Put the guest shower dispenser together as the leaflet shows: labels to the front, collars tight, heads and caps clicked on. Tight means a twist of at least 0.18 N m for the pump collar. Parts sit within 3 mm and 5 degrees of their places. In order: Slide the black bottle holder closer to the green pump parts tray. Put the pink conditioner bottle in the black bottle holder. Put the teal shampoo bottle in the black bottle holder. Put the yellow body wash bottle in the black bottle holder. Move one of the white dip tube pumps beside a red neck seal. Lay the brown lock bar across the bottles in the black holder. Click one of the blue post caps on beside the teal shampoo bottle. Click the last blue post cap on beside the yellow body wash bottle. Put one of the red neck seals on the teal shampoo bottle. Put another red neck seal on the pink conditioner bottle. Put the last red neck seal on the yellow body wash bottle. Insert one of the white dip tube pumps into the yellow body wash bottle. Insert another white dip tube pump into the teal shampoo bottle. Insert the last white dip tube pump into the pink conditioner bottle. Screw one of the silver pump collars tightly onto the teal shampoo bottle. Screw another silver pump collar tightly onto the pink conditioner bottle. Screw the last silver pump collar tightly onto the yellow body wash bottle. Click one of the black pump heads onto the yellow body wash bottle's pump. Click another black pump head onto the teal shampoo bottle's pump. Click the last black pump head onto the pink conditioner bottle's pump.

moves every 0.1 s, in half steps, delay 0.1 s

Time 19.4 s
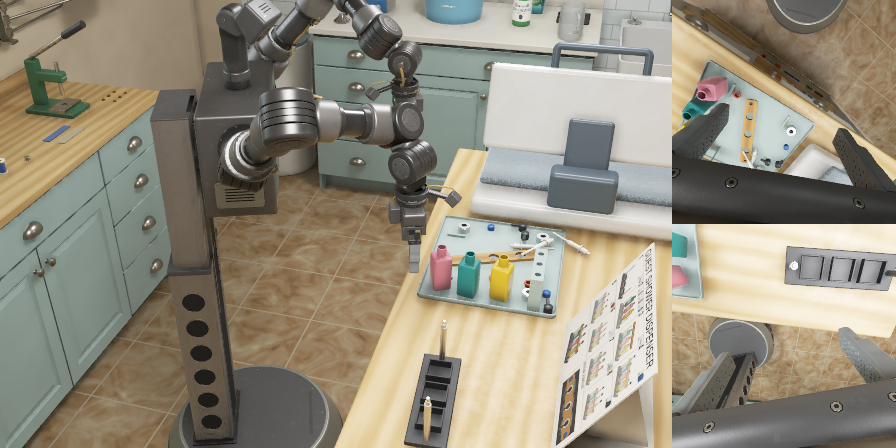C532 R533743594500600500505500400110e475655576 L537730702500600500495500600110e495642753

hold
R500496500 L500496500
R500484500e500484500 L500484500e500484500
R500468500e500468500 L499470502e500468500
R499454502e500454500 L499454502e500456500
R497444501e497450503 L497444501e496452501
R499442502e497450503 L498442499e496452501
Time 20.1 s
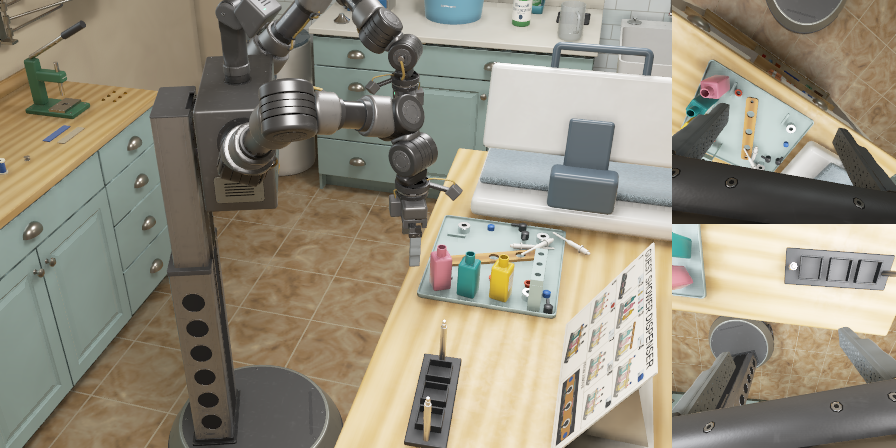C532 R533736594500600500505500400110e475647577 L537724702500600500495500600110e494634753

R500450500e499454502 L500450500e498454499
R500458500e500456500 L502458501e500456500
R500460500e500456500 L502460501e500456500
R500458500e501456498 L500458500e500456500
R500454500e500456500 L498454499e500454500
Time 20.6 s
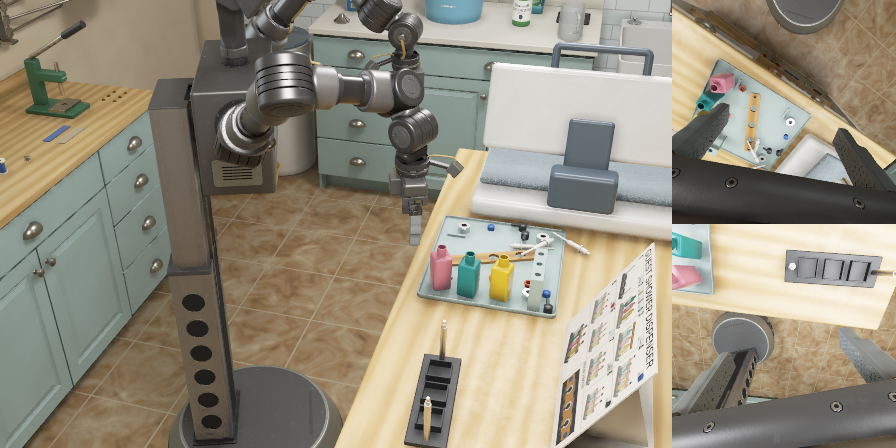C532 R533723594500600500505500400110e474636577 L537710702500600500495500600110e494623753

R499454502e500456500 L497454501e500456500
R499456502e500456500 L499456502e500456500
R499462502e501460496 L499464502e504458501
R500474500e504468495 L502474501e506466500
hold
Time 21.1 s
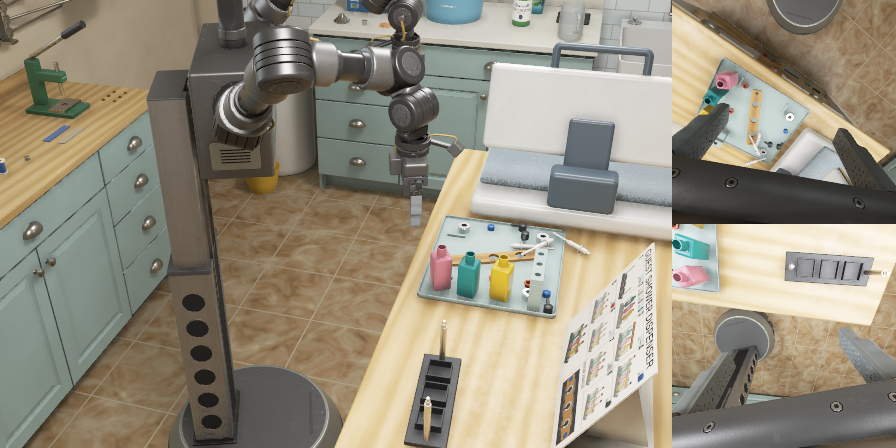C532 R533713595500600500505500400110e475625577 L537701702500600500495500600110e495612753

hold
hold
hold
L497498501
hold
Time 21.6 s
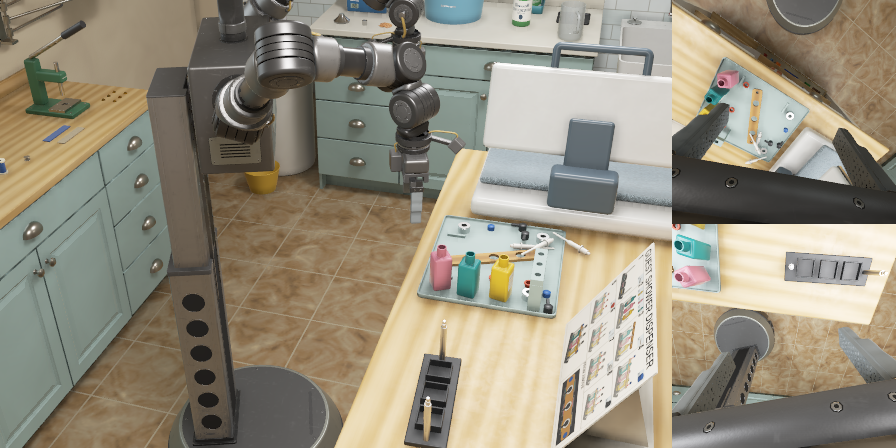C532 R533713594500600500505500400110e475625576 L537700702500600500495500600110e495612753

B500500496
B500500486
B500500472
R497500497 L499500496 B500500458
R496500494 B500500446
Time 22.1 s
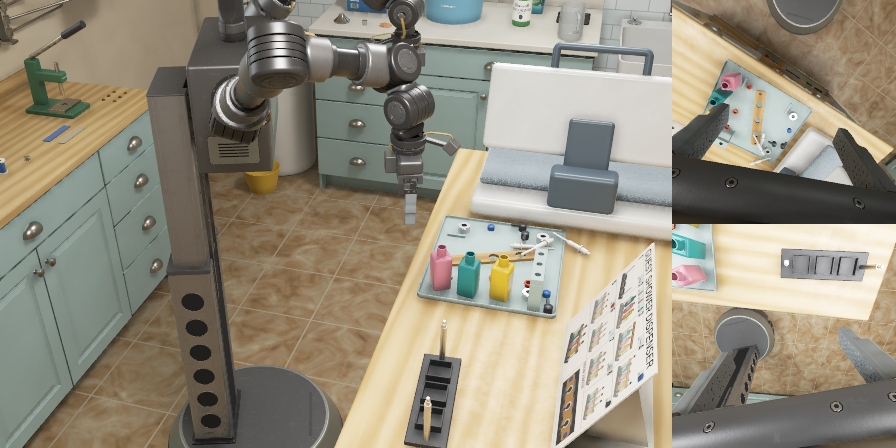C532 R525713588500600500498500400110e466625573 L537701694500600500502500600110e498612748

R494500494 B500500437
L497498497 B500500429
B500500424
B500500420
B500500419
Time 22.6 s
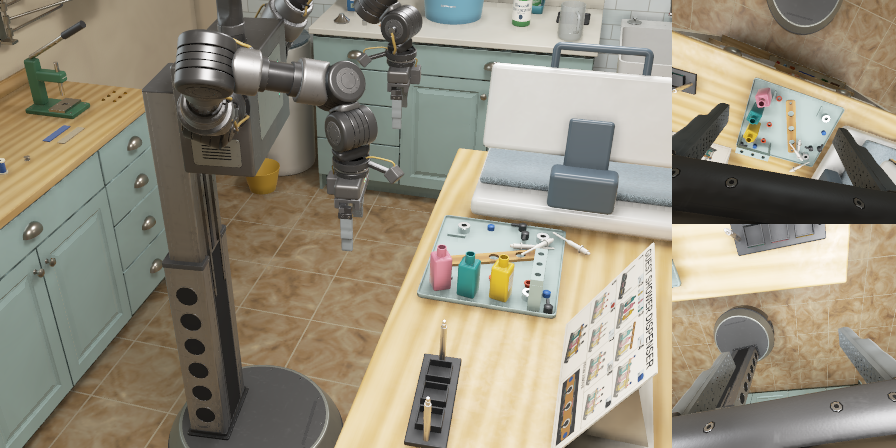C532 R495713567500600500476500403110e430625567 L530700668500600500524500597110e505612728

L497500501 B500500421
B500500426
B500500433
B500500443
B500500453
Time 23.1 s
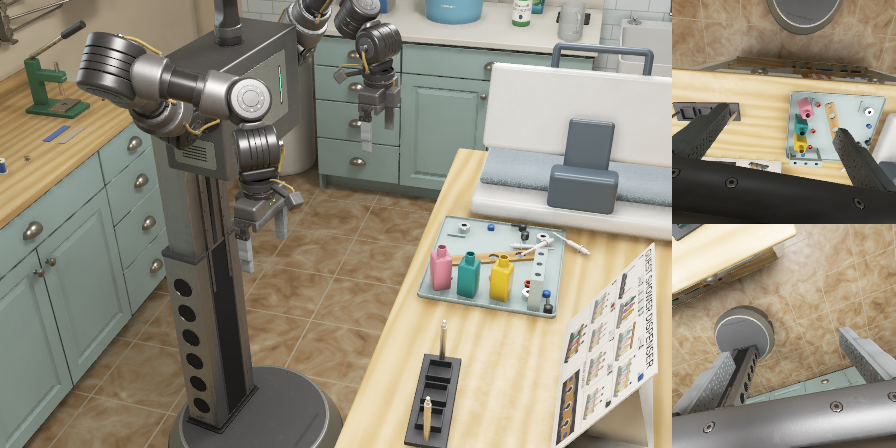C532 R455713553500600500451501413110e394625569 L516701642500600500548500588110e508612706

B500500465
R505498504 L505500504 B500500479
B502500490
R506500502 L505500504 B510500488
B524499475
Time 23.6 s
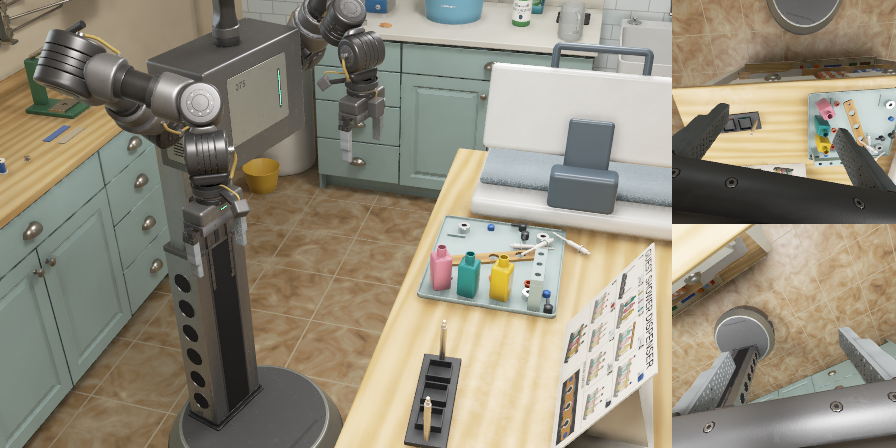C532 R441712551500600500444500417110e385625571 L510700633500600500556500583110e509612699

R506502496 L506502496 B539499458
R504504489 L505504487 B552498446
B559497438
B561496433
R497502497 B558497437
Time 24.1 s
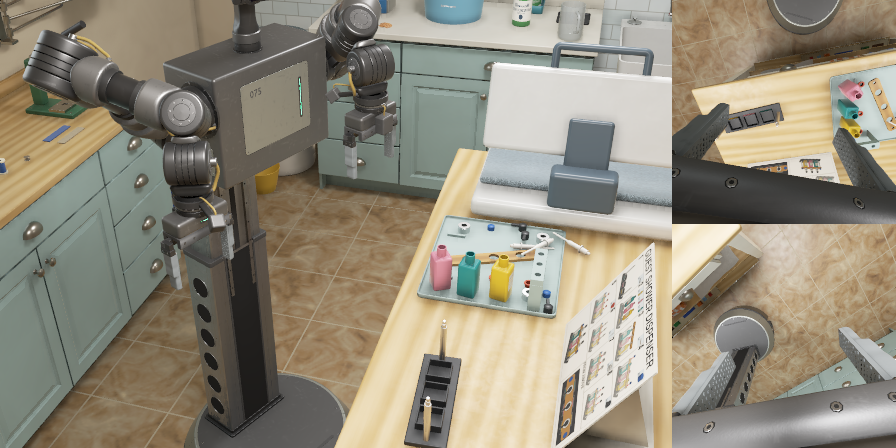C532 R433713535500600500430500428110e379625565 L514701605500600500570500572110e525612666

B552497446
B540498457
R498496510 B525499473
R501496509 L498496510 B510500490
L500496511
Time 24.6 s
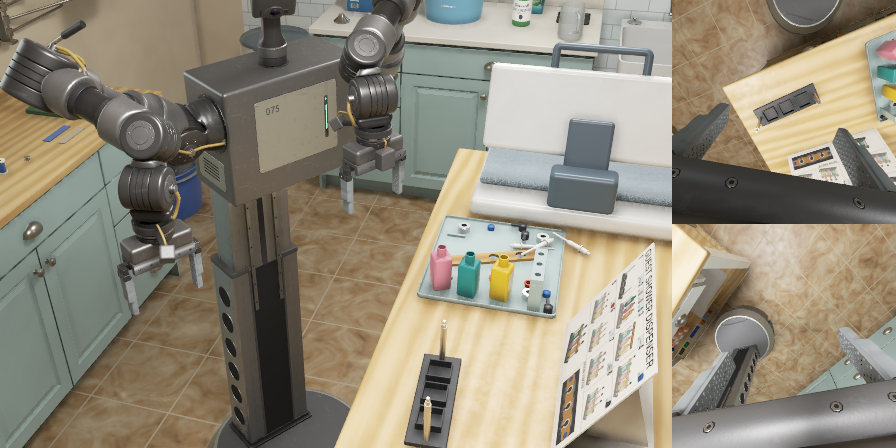C532 R422713521500600501420501440110e375625561 L513701578500600501580500560110e532612642

hold
hold
R501500498
L502502494
hold
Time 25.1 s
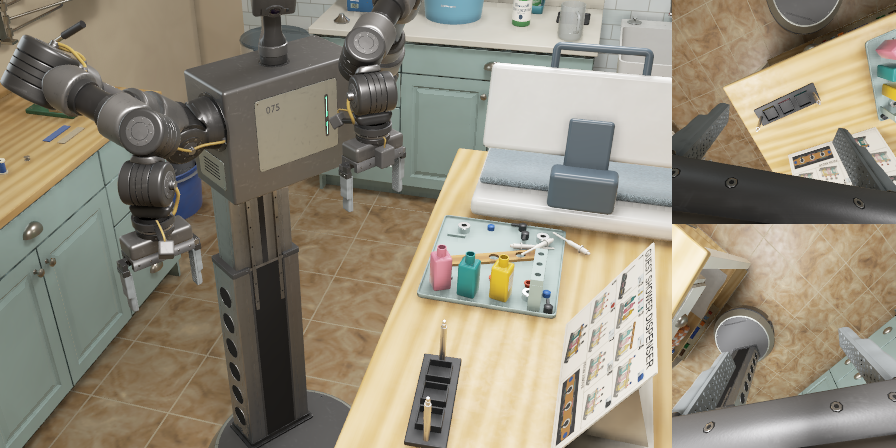C532 R422712523500600500420500440110e375625561 L513700580500600500580500560110e532612643

hold
hold
L501484504
L502476501500498500460
L512496491500492500460
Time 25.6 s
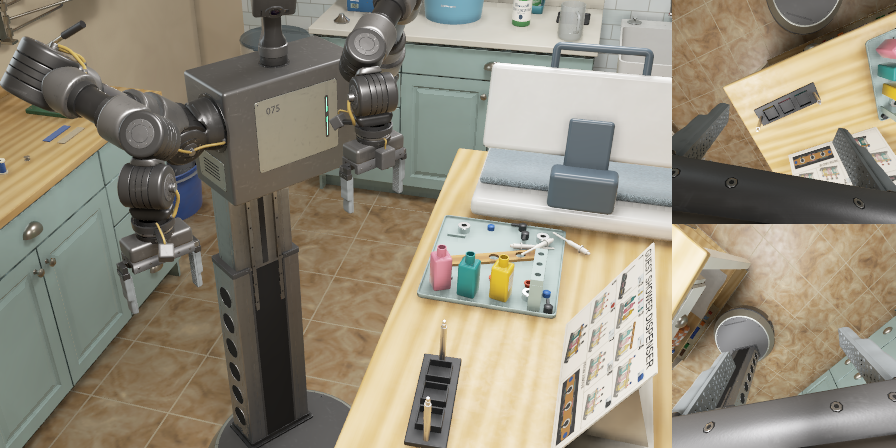C532 R422712523500600500420500440110e375625561 L513698580500600500580500560110e532611644

L521534484500488500460
L534576476500480500462
L542602473500476500500
L547616470500472500500
L548620468500472500500
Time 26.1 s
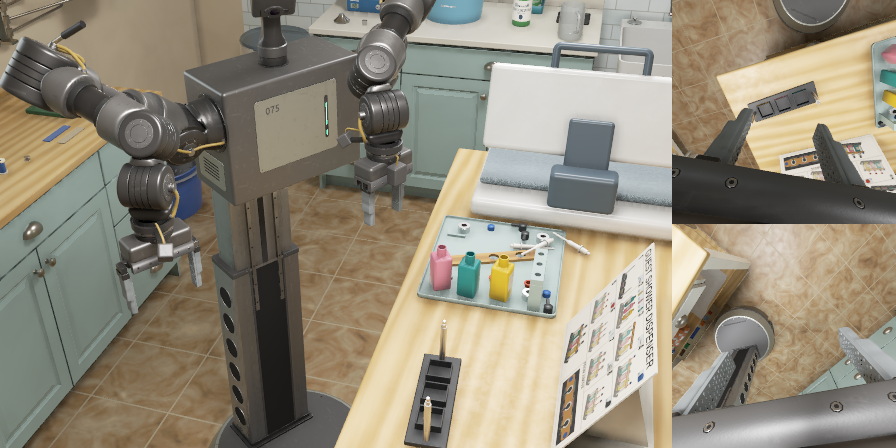C532 R422713523500600500420500440110e375625561 L520713574500600500570500571062e538622634

L548618468498472499500
L545618469498470499500e540592448
L545618469498470499500e543602452
L548618468498472499500e542610455
L549618469498472499500e533612461
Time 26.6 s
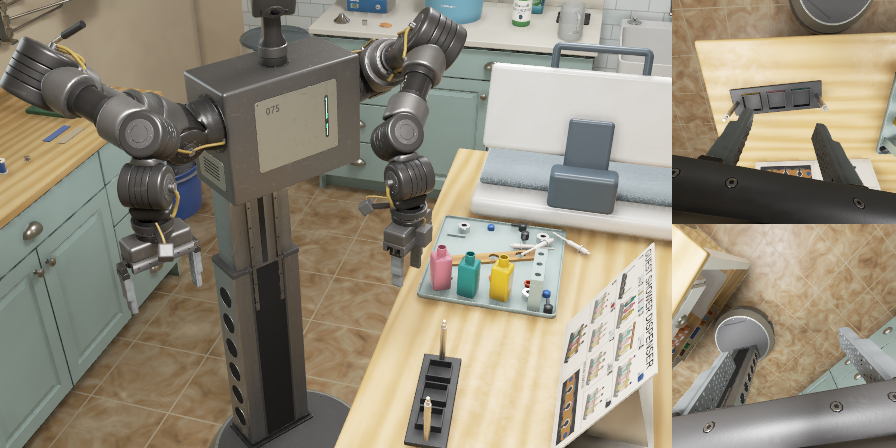C532 R422713523500600500420500440110e375625561 L532743567500600500550500587062e548645621

L548618468498470499500e523614466
L546618468498470499500e517622470
L543614469498472499500
L531588479500482500500
L519560488498490499500
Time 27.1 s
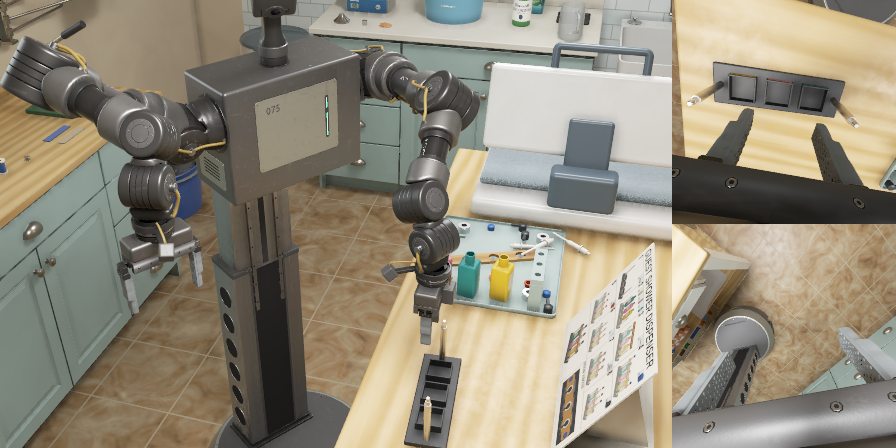C532 R422713523500600500420500440110e375625561 L543772559500600501528500596062e550673614

L508532495
L504520499498496499500
L503508499
hold
hold
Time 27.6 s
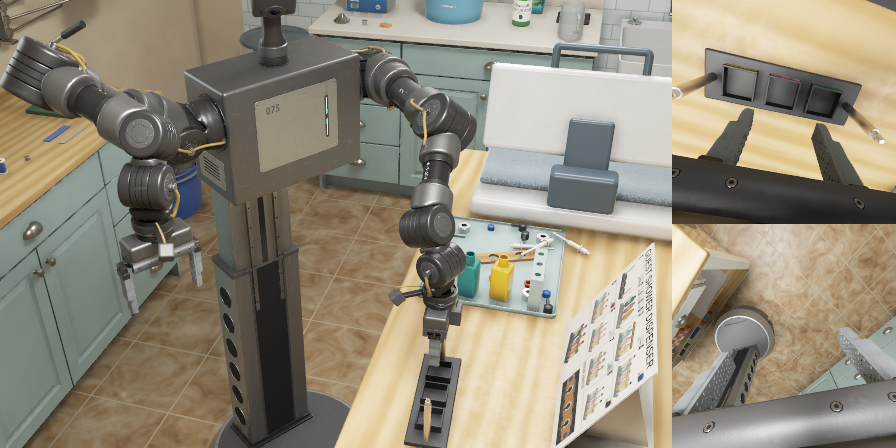C532 R422713523500600500420500440110e375625561 L545779558500600500524500597062e550677614

hold
L500526500
L500556500e494558498
L501594498
L501610496
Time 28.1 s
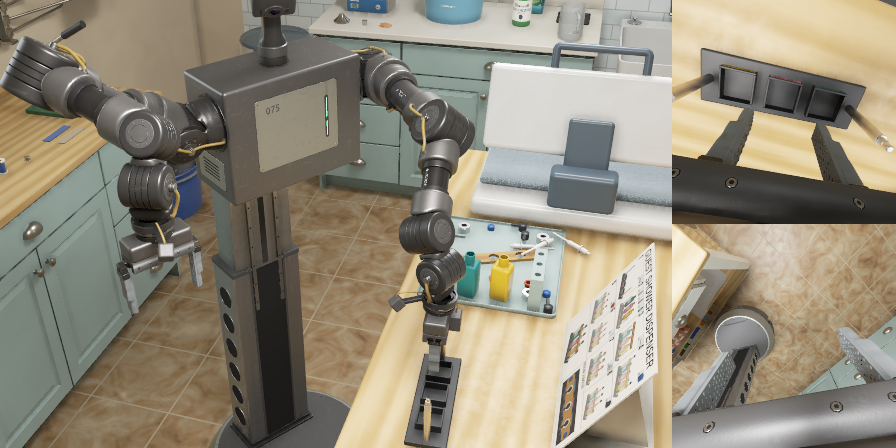C532 R422713523500600500420500440110e375625561 L545786558500600500524500597062e549687613

L501600496
L501574498
L498552499
L500538500498500499480
L500522500
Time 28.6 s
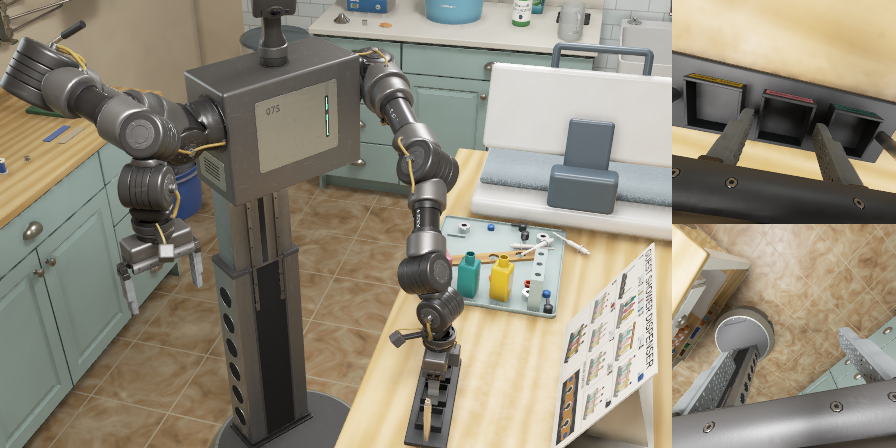C532 R422713523500600500420500440110e375625561 L545806557500600500524500597062e541705613

hold
hold
hold
hold
L510498514
L521496529
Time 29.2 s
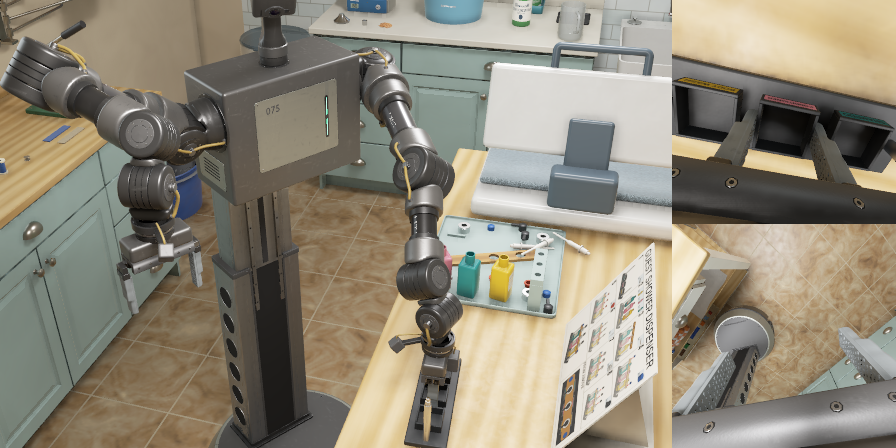C532 R422713522500600500420500440110e375625561 L545808557500600500524500597054e541705613

L537496552
L551496571
L556494582502500501500
L557494582
L554494579
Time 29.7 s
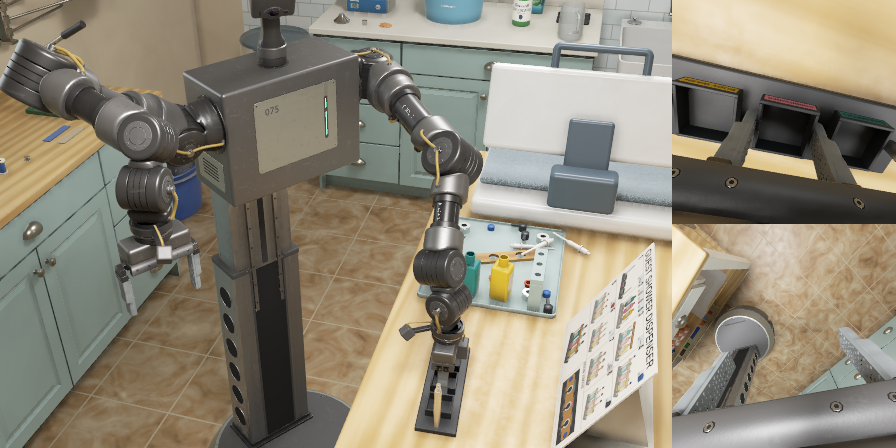C532 R422713522500600500420500440110e375625561 L553808570500600499525501597054e562697620

L553494577
L548494568
L540494559
L528494540
L514492520
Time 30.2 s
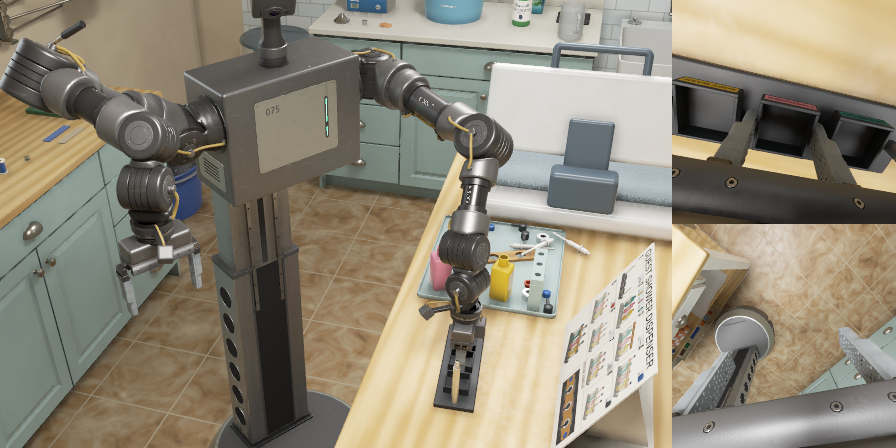C532 R422713522500600500420500440110e375625561 L564808585499600500524500597054e576693628

hold
hold
hold
L501496503
L499498502500500500514
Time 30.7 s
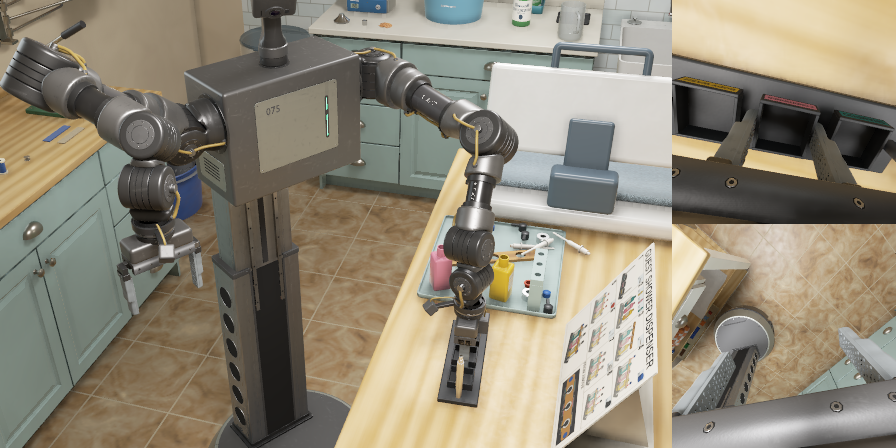C532 R422713522500600500420500440110e375625561 L564808587499600500524500597054e576693628

L499500502500500500508
hold
hold
L500496500
L499482502
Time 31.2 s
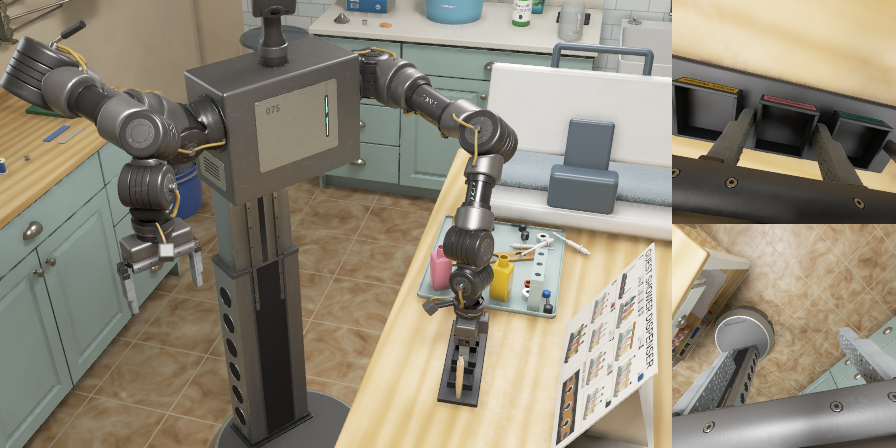C532 R422713523500600500420500440110e375625561 L564808587499600500524500597062e576693628

L497464508
L490450533501496503500
L480444561502490507500e556464546
L471440587503484510500e574470567
L466436600502482511500
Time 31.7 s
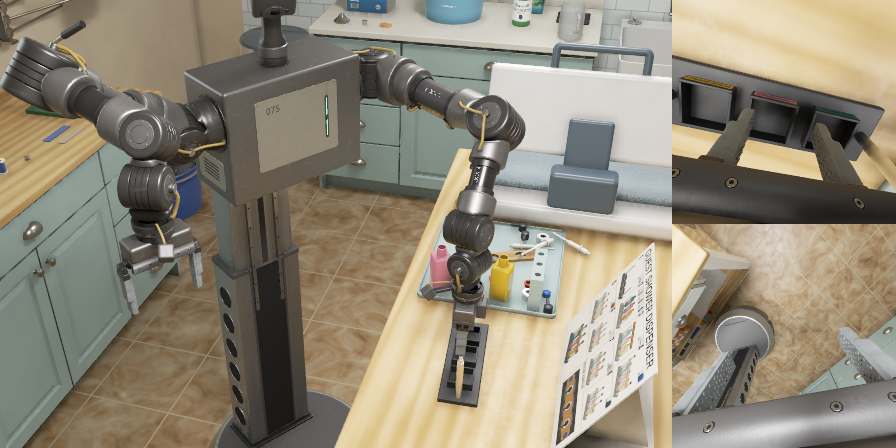C532 R422713522500600500420500440110e375625561 L562798594497600501520500598062e585684636

L465432609502480511500e563466578
L465432609502480511500e564476587
L468434607502480511500
L476440608502480511500
L490448609502480511500
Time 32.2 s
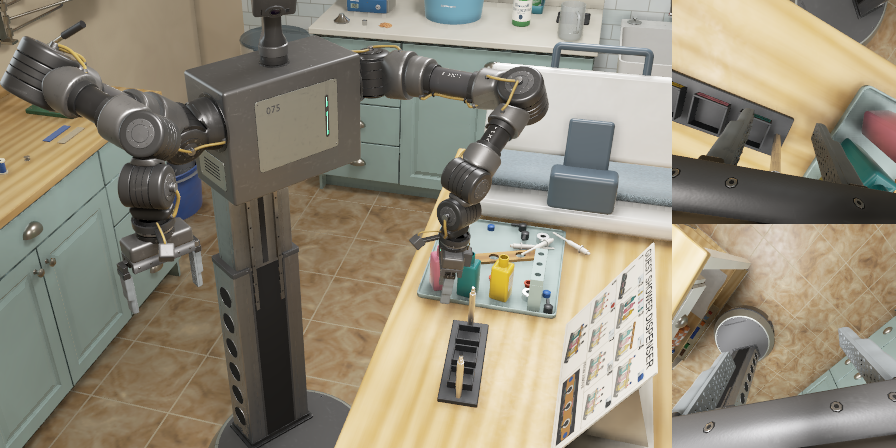C532 R422713523500600500420500440110e375625561 L554781621488599500503501600062e600677658

L508456613502480513500
L529466613500480513500
L542474613500480513500
L547480604500482511500e529514672
L544486590501484509500
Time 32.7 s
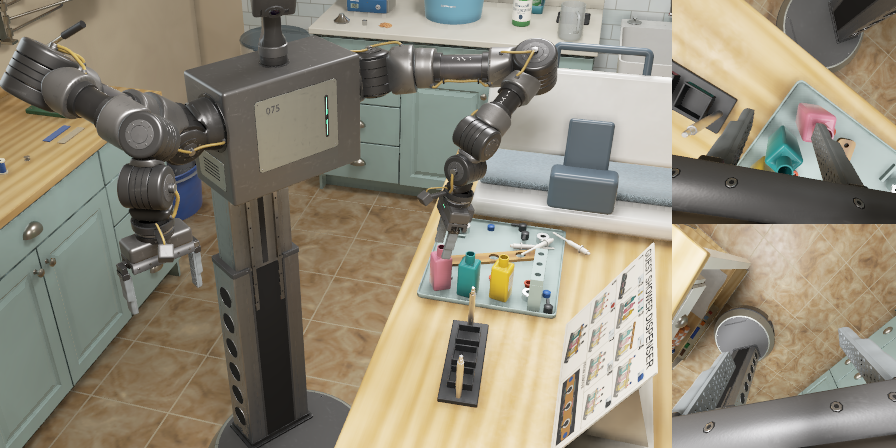C532 R422713523500600500420500440110e375625561 L559771648478598496486501599062e611675694

L528498559500490506500
L511510527
L500514506
L500510500
hold
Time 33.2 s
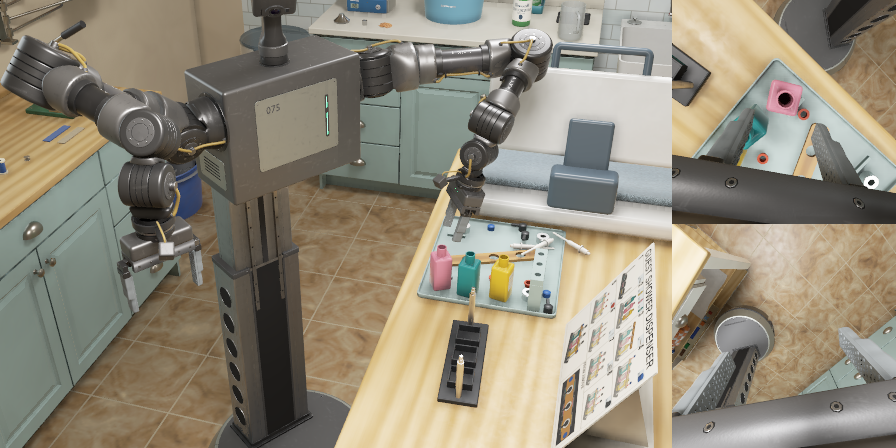C532 R422713523500600500420500440110e375625561 L563772659475597494480500598062e612678708

L501502503500498500500
hold
hold
hold
L493520495500502500500
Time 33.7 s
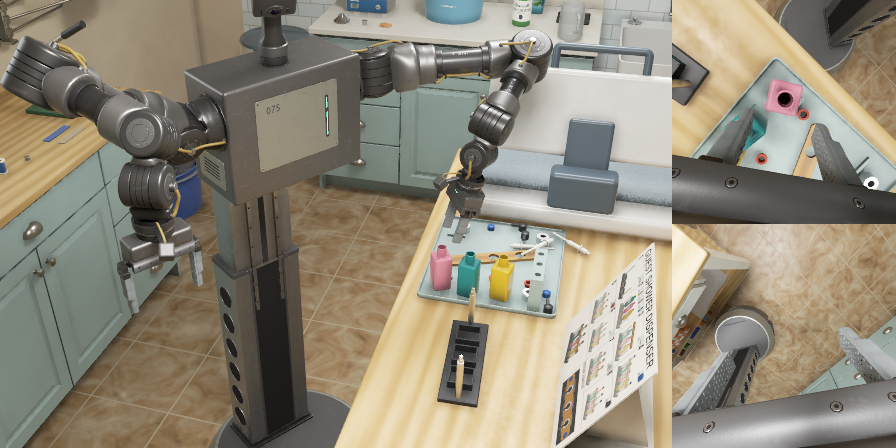C532 R422712523500600500420500440110e375625561 L564773659475597494479500598062e612679709

L489540496
L486550497502504501500
L490544498
L490538498
L489536500
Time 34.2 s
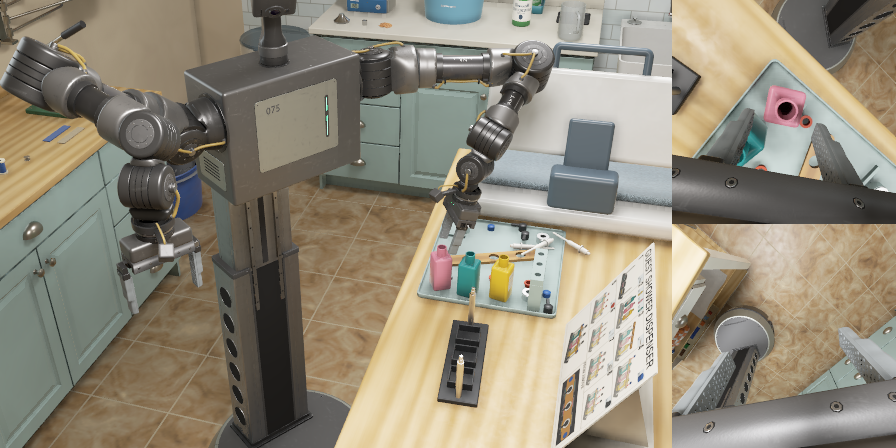C532 R422713523500600500420500440110e375625561 L561782658474597496482499598062e612686703

L490536498e501536498
L490536498
L492534499
L492532497
L494520498
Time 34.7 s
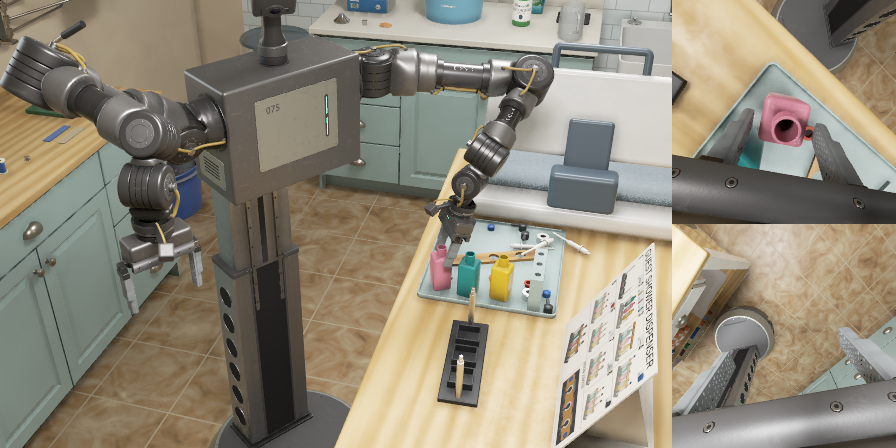C532 R422713523500600500420500440110e375625561 L559792658475597496482499598062e612693700

hold
hold
L500498500498500499472
hold
L500500500500500500500
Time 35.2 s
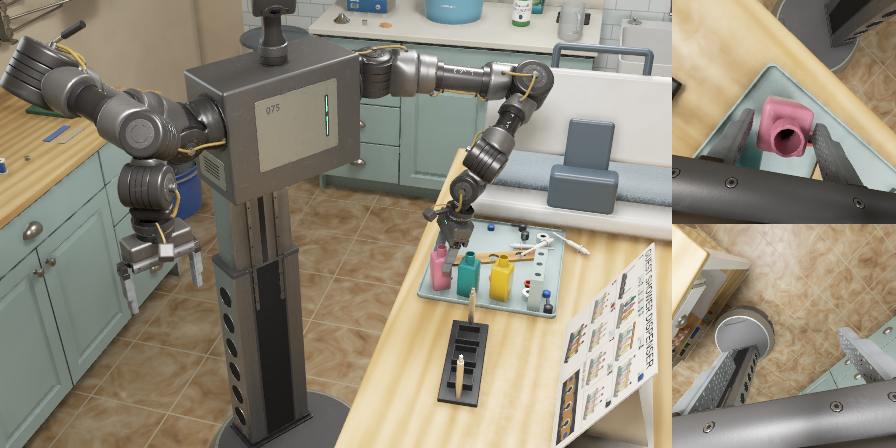C532 R422713523500600500420500440110e375625561 L558793658475597495482500598062e612694700

hold
hold
hold
hold
hold
L501484498500496500500
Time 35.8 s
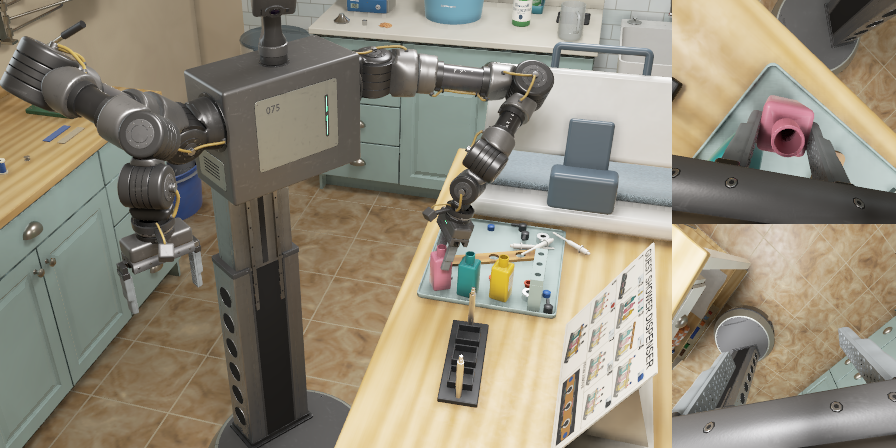C532 R422713523500600500420500440110e375625561 L558793658475597495482500598046e611694700

L496468492500490500500
L490450475500470500500
L481444459500448500500
L476438442500430500500e500462458
L473436435500422500500
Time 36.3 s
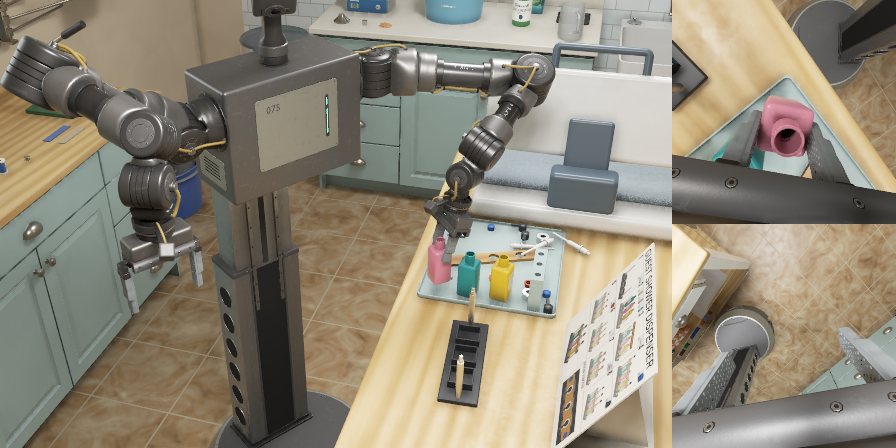C532 R422713523500600500420500440110e375625561 L555781650478597487451500587046e612688697

L471434432500418500500
L473434435499418502500
L477438439499422502500
L481444442500426500500e460406388
L486450440500426500500e443384382
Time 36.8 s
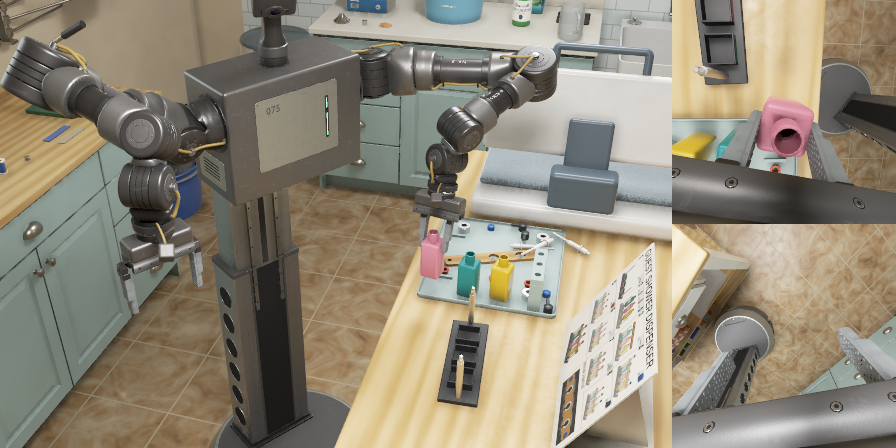C532 R422712523500600500420500440110e375625561 L549764633492597475405500532046e607673674

L495456432500422500500e428390387
L506466425500418500500
L518480421500416500500
L529492419500416500500
L537498416500416500500
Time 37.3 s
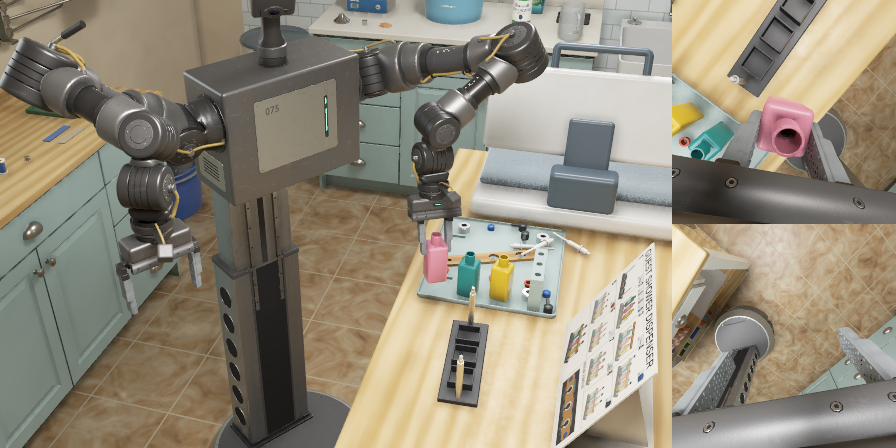C532 R422713523500600500420500440110e375625561 L551759616508597475405500469046e592655651

L541502415498416499500e453492443
L539504414498416499500e453500443
L537506416498418499500e454508445
L536504417500418500500
L531504431501430498500
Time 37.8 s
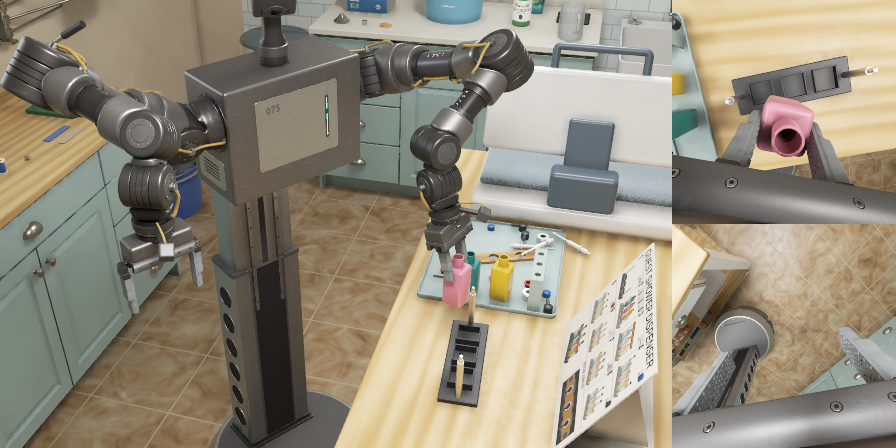C532 R422713523500600500420500440110e375625561 L561760594522597487449500414046e580655638

L522502451500450500500
L515502471498470499500
L510500484498482499500
L505500493500490500500
L501500498500496500500
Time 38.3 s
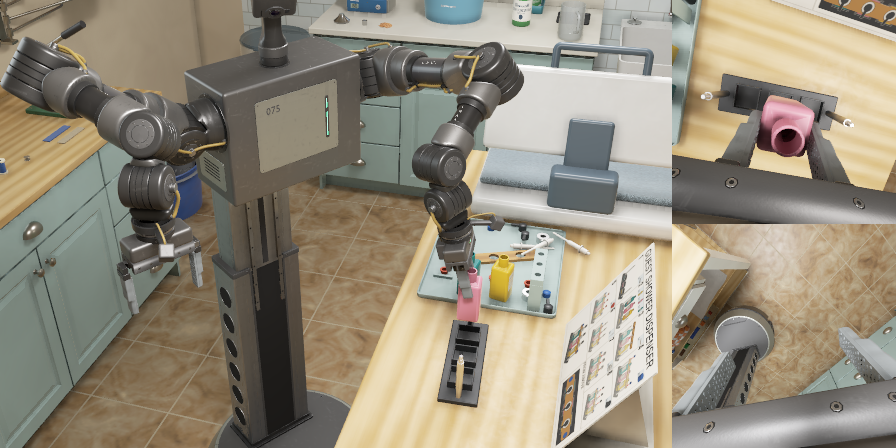C532 R422713523500600500420500440110e375625561 L565760586525597493475500403046e576659632

hold
hold
hold
L502520501
L501542503
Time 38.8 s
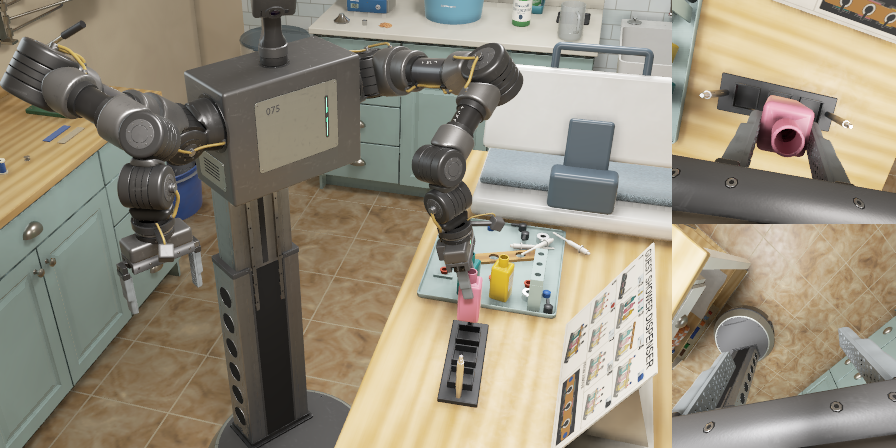C532 R422713523500600500420500440110e375625561 L565761586525597493476500403046e576660632

L499564502
L498570499
L498576499e506572489
L499574502
L499570502
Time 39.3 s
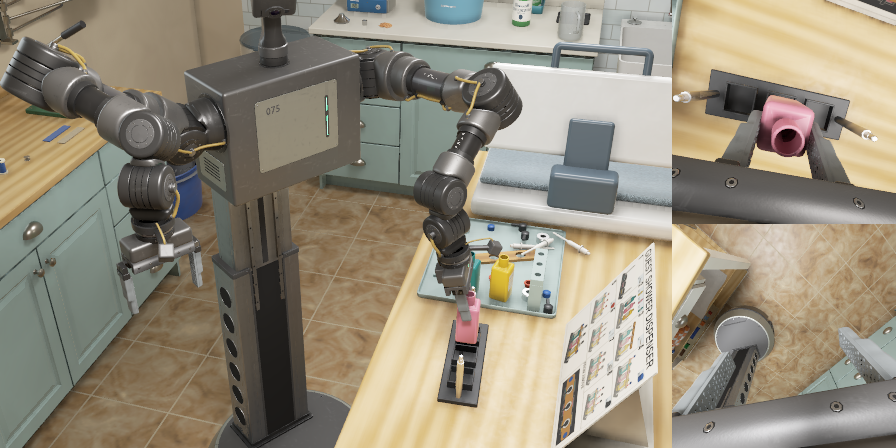C532 R422713522500600500420500440110e375625561 L564779587525597494476500403046e577675629

L500560500e501560496
L499552502e506558502
L499542502e505548504
L500526500
hold
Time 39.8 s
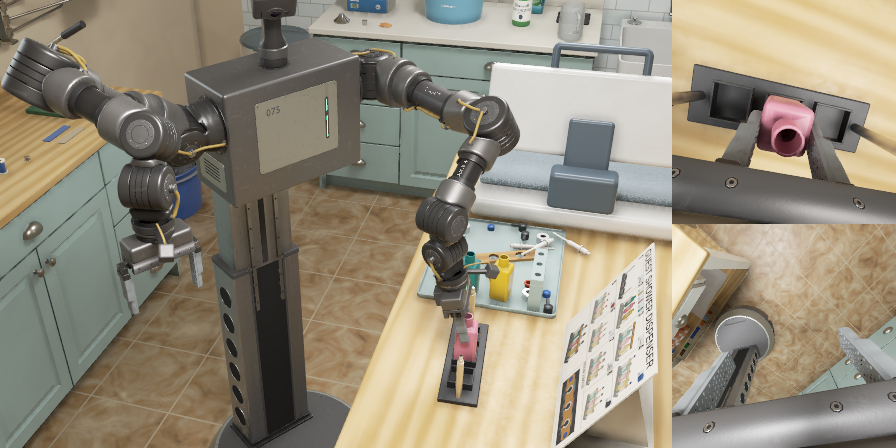C532 R422713523500600500420500440110e375626561 L564791587525597494475500403046e577687629

hold
hold
hold
L500502500500500500514
L500502500500500500509
hold
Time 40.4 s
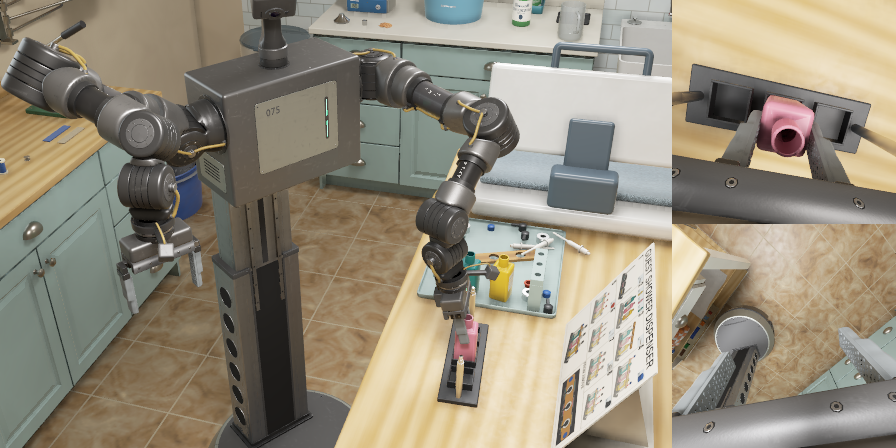C532 R422713523500600500420500440110e375626561 L564791587525597493475500403058e577687629

hold
L492492504
L478480507
L464470511
L459468515
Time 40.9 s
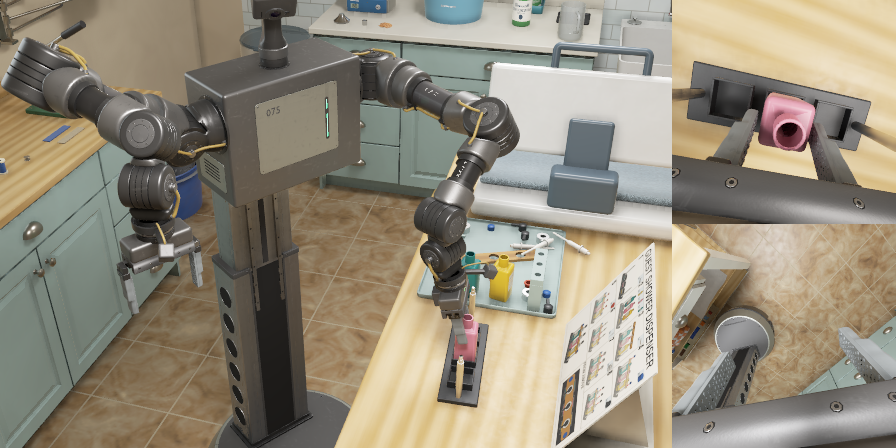C532 R422713523500600500420500440110e375626561 L562789587525597493475500403055e576685628

L468470531501502503507
L492472559502506507500
L517472589504508512500
L536472613505510515500e587468589
L544470626505512515500e588464604
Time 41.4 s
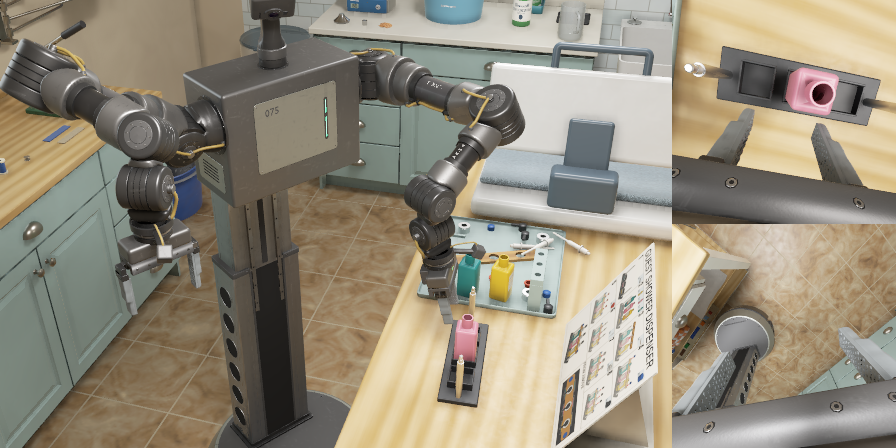C532 R422713522500600500420501440110e375625561 L558781601520598494471500404062e587679638

L545470633505514515500
L542470632507514515500
L542468632507514515500
L541470628507512515500
L539472621507512515500
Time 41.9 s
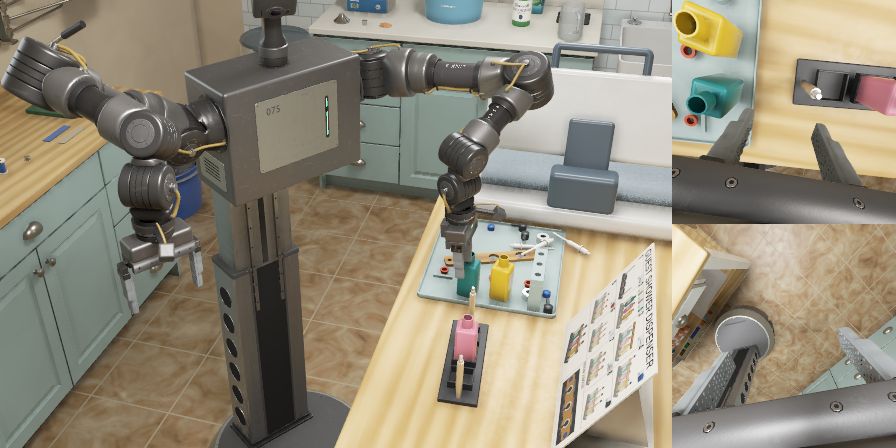C532 R422713523500600500420500440110e375625561 L569773633507600496460500408062e606673672

L530484594507510511500e528492612
L518500555504506506500e515496565
L507510522
L502512505502500501500
L499506502
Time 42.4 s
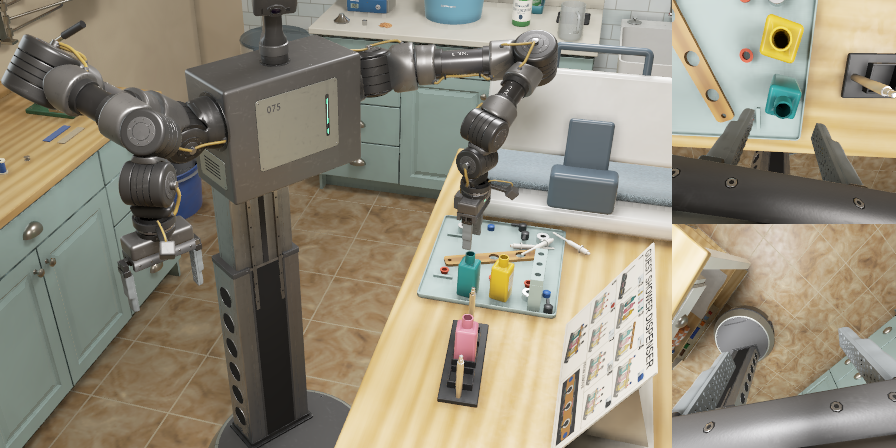C532 R422712523500600500420500440110e375625561 L575772649500600499455500411062e610672688

L501502503
hold
hold
hold
L498522499
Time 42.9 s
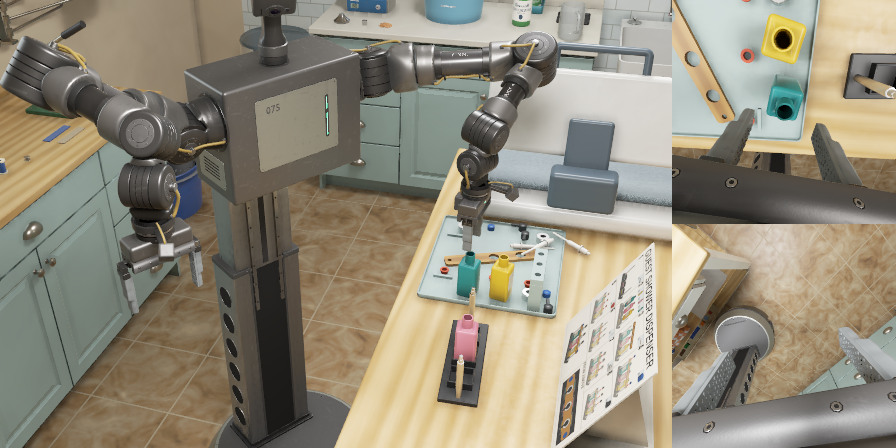C532 R422712523500600500420500440110e375625561 L575772650500600500455500411062e610673688

L499542497500502500500e503542497
L498552499e503556497
L502544501e503550499
L501538503e503534497
L499538502
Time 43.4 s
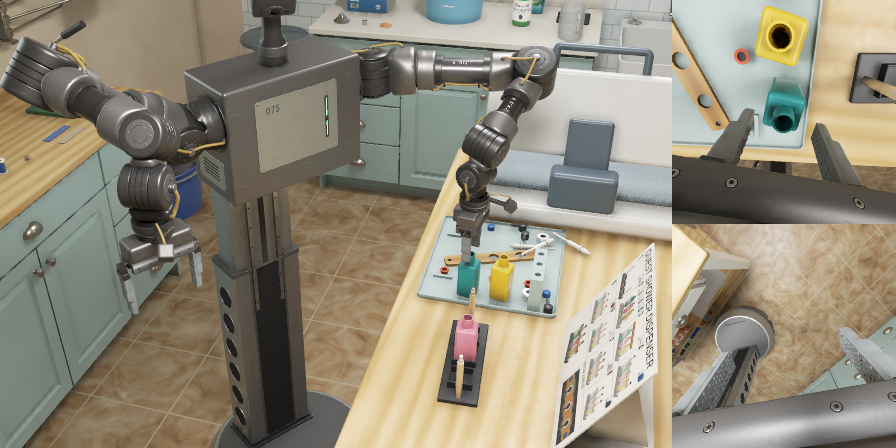C532 R422713523500600500420500440110e375625561 L575782649500600500454500411062e611683688

L498536499
L498536499
L500534500
L500532500
L502522501
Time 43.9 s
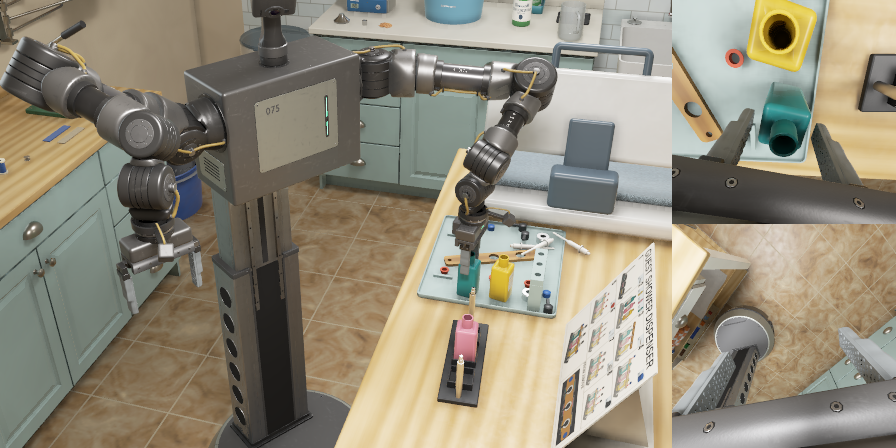C532 R422713522500600500420500440110e375625561 L575791650500600500454500411062e611690687

L500508500
hold
L498498499500500500473
hold
hold
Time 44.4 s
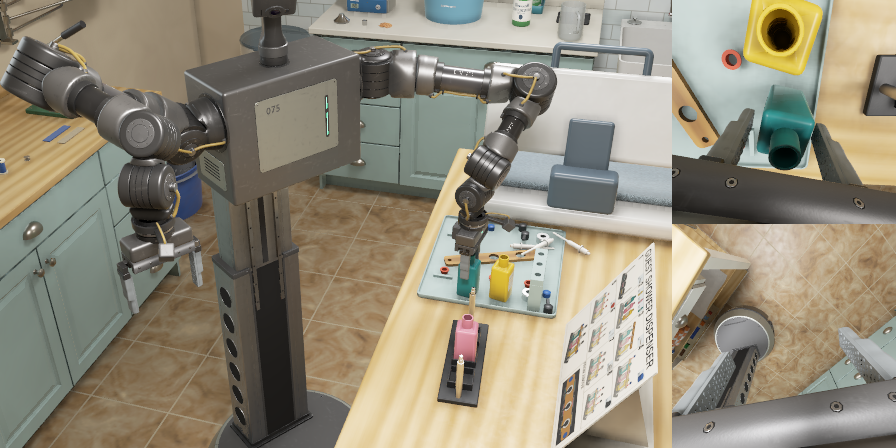C532 R422713523500600500420500440110e375625561 L575793650500600500454500411062e611690686

hold
hold
hold
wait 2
L500484500500498500500
L501466496500492500500
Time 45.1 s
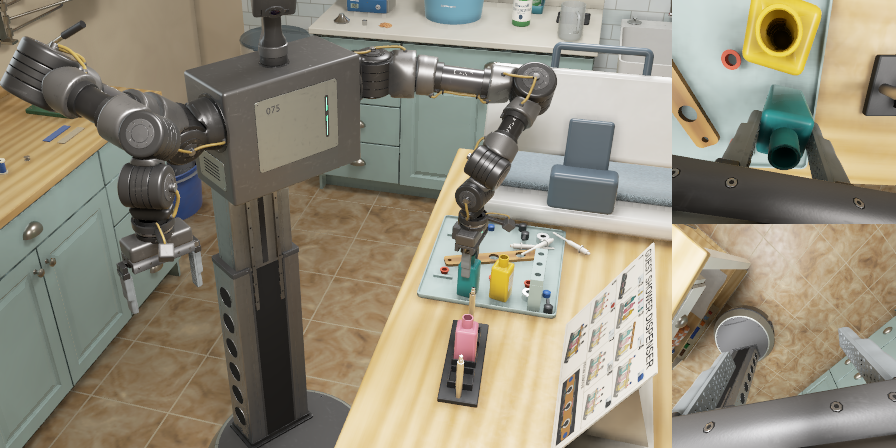C532 R422713523500600500420500440110e375625561 L575793650500600500455500411045e611690687

L504446482500472500500
L506434470500450500500
L509424458500430500500e495444479
L510420455502422501500e495438479
L509416450502418501500e492436476
